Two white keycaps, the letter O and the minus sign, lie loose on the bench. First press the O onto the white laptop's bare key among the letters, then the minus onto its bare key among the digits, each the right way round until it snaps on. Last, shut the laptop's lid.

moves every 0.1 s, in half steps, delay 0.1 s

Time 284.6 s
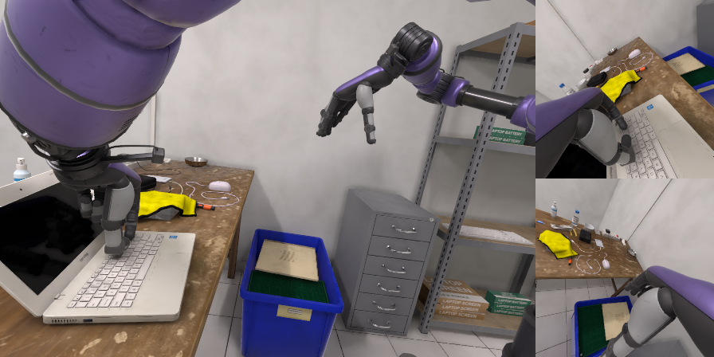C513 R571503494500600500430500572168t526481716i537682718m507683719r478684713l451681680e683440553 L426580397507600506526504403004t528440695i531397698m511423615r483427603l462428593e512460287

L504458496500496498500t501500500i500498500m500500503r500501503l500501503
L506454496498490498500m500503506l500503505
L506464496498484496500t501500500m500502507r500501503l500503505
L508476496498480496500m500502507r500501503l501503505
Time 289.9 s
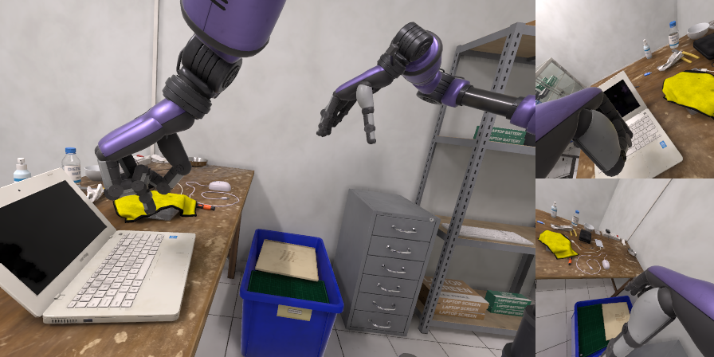C513 R572502494500600500430500572168t526481716i537682718m507683719r478684713l451681680e683440553 L440554393507599511598491517000t538426643i531420717m510424630r483430616l461432604e526405305

L470548505495500530500
L474550509497500530500i499497501
L480550509499500526500
L486546504499500520500
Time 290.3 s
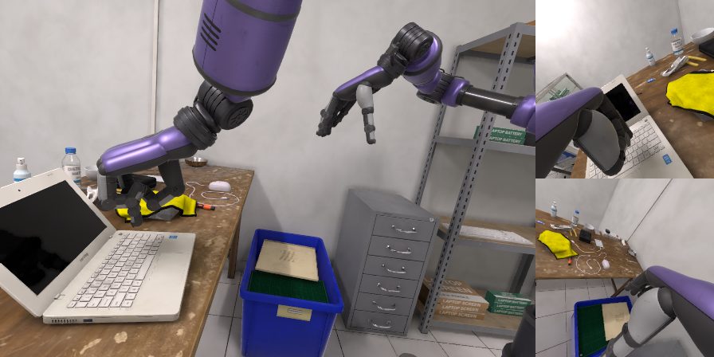C513 R571503494500600500430500572168t526481716i537682718m507683719r478684713l451681680e683440553 L433564395487599506598512517000t537423641i530419717m510423630r483430616l461432604e519414311

L492538500e473544551
L498528498502500504500e481532541
L502512498
hold
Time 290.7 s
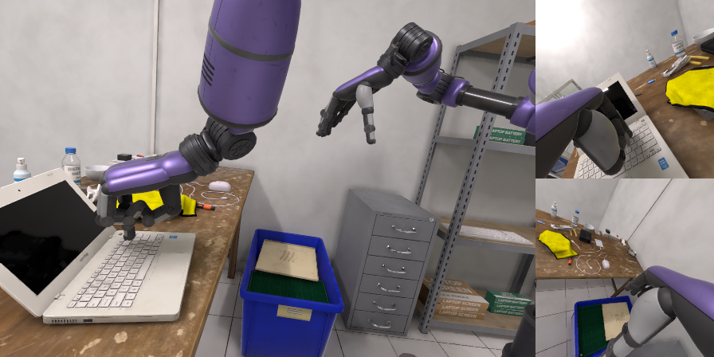C513 R571503494500600500430500572168t526481716i537682718m507683719r478684713l451681680e683440553 L430573396478598505596520517000t537423641i530417718m510423630r483430616l461432604e515421317

hold
hold
L498504498
L496510500
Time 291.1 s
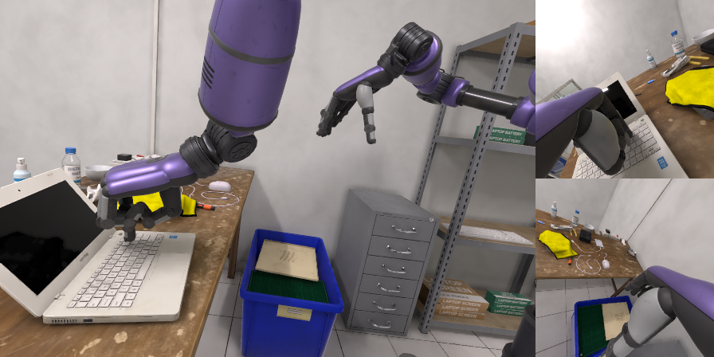C513 R571502494500600500430500572168t526481716i537682718m507683719r478684713l451681680e683440553 L430573396478597506596521517000t537423641i530417718m510423630r483430616l461432604e515421316

L496512500502500500500
L500506498
L502502496
L502502494
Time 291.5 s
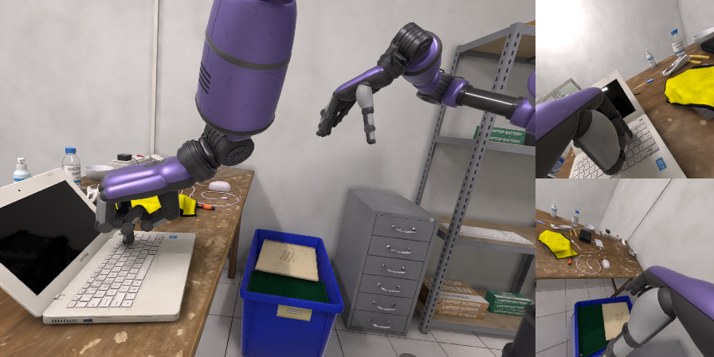C513 R571503494500600500430500572168t526481716i537682718m507683719r478684713l451681680e683440553 L429575396478597506596520517000t537423640i530417718m510423630r483430616l461432604e514423317

Li500498501
L502500494
L502496494
L502492494
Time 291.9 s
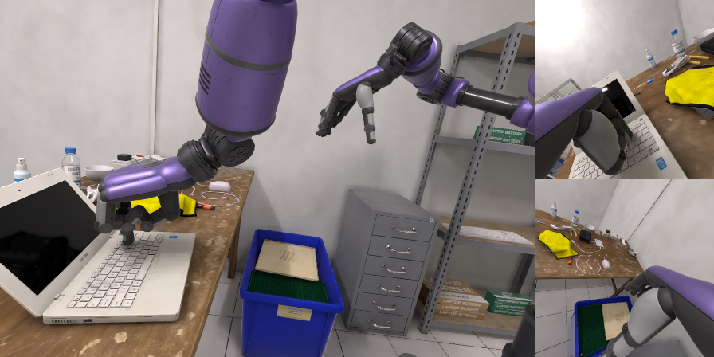C513 R572503494500600500430500572168t526481716i537682718m507683719r478684713l451681680e683440553 L429575396478597507596521517000t537423640i530417718m510423630r483430616l461432604e514423316

L500492496i500501500
L498494500
L498502500i500501500
L500508498
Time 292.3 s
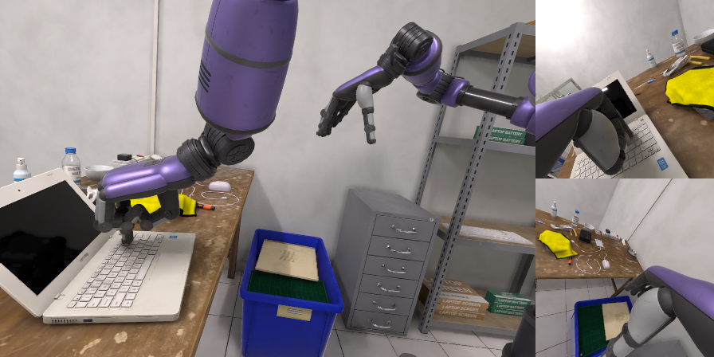C513 R572502494500600500430500572168t526481716i537682718m507683719r478684713l451681680e683440553 L429575396478597507596520517000t537423640i531417718m510423630r483430616l461432604e514423315

L502510496
L502512496i500499500
L502518496i500501500
L502522496i499499501e487520544
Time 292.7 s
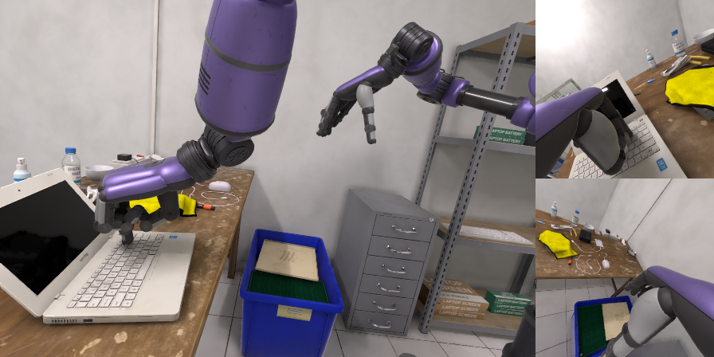C513 R572502494500600500430500572168t526481716i537682718m507683719r478684713l451681680e683440553 L428575396477597507596521517000t537423640i530417717m510423630r483430616l461432604e514424316

L504526496
L504528496
Li499497501
L502528496i499496501
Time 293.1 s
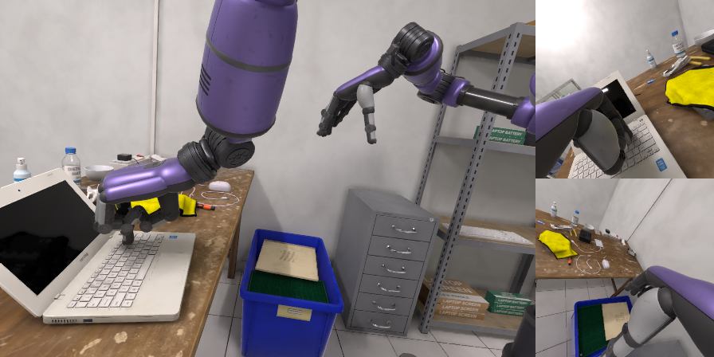C513 R572502494500600500430500572168t526481716i537682718m507683719r478684713l451681680e683440553 L428576396477597507596522517000t537423640i530419717m510423630r483430616l461432604e514424317

hold
hold
L502510496i499494502
L502492496
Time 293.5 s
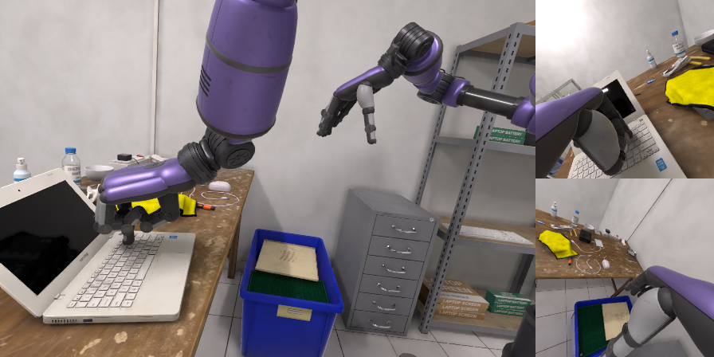C513 R572502494500600500430500572168t526481716i537682718m507683719r478684713l451681680e683440553 L428576396477597507596522517000t537423640i531419717m510423630r483430616l461432604e514424317

L504466494498500496500i499494502
L508440494500500494500e514464512
L518432493502500486500i500499500
L526442489501500478500i500503499
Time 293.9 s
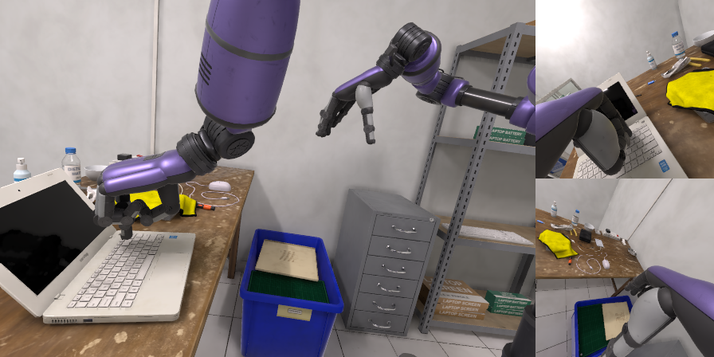C513 R571503494500600500430500572168t526481716i537682718m507683719r478684713l451681680e683440553 L429570396479598507597519517000t537423640i530413719m510423630r483430616l461432604e516419313

L532450487501500472500
L536448487503500470500
L534448489503500472500i500501500
L530456489503500476500
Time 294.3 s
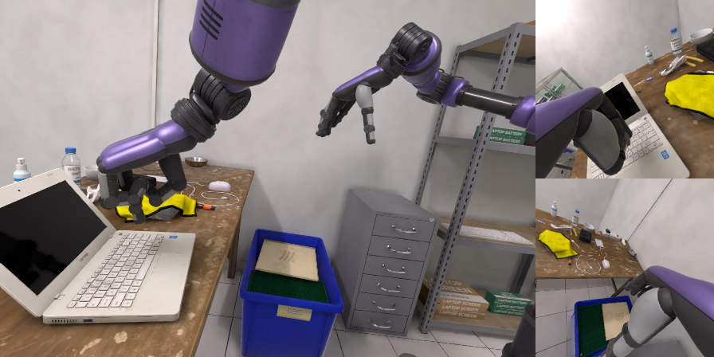C513 R571503494500600500430500572168t526481716i537682718m507683719r478684713l451681680e683440553 L437559394498599510599500517000t537423640i530416718m510423630r483430616l461432604e523410305

L522470493501500482500
L514482492500500488500
L508488496
hold
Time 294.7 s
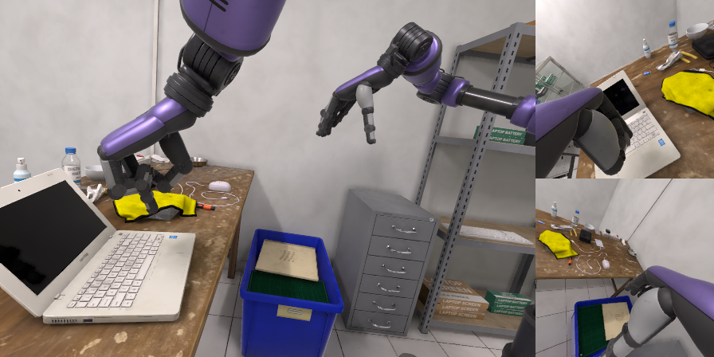C513 R571503494500600500430500572168t526481716i537682718m507683719r478684713l451681680e683440553 L443552393511599512598487517000t537423640i530418717m510423630r483430616l461432604e526407299

hold
hold
hold
hold
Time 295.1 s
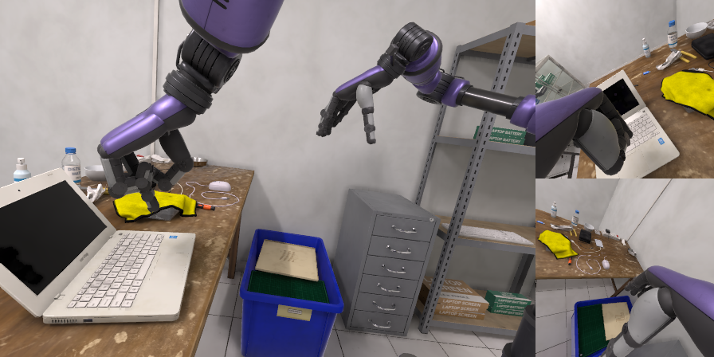C513 R571502494500600500430500572168t526481716i537682718m507683719r478684713l451681680e683440553 L443552393512599512598486517000t537423640i530418717m510423630r483430616l461432604e526407299

L494506498500500506500e485504550
L486518502498500512500e480504563
L480530505495500520500e474512573
L472538507495500526500e466526575
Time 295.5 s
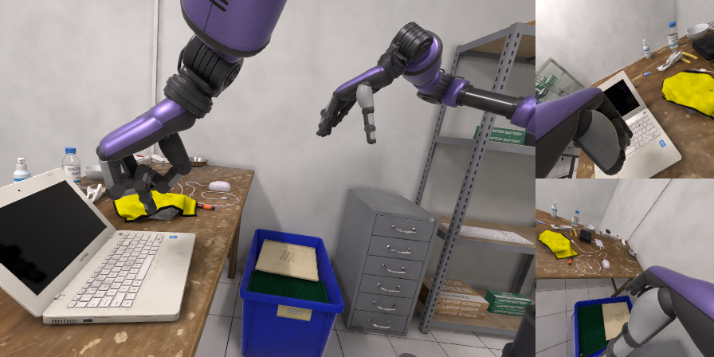C513 R572502494500600500430500572168t526481716i537682718m507683719r478684713l451681680e683440553 L441554393508599511598490517000t537423640i530418717m510423630r483430616l461432604e526407302

L470546507495500530500e452558555
L468550509497500532500e449576545
L472552507499500528500
L480552505499500520500
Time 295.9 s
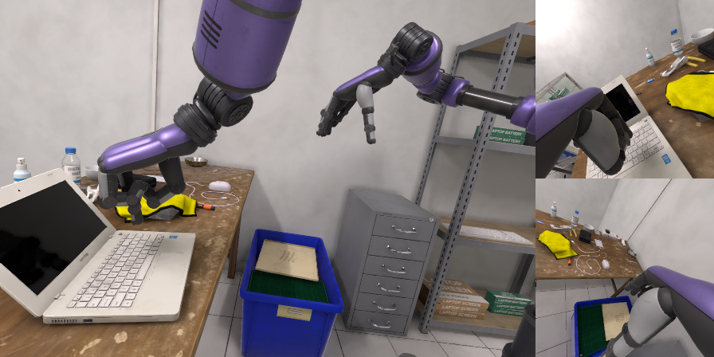C513 R571502494500600500430500572168t526481716i537682718m507683719r478684713l451681680e683440553 L433563395488599506598511517000t537423640i530418717m510423630r483430616l461432604e520414310

L488538504502500512500
L498528498502500506500
L502514496
L502504498
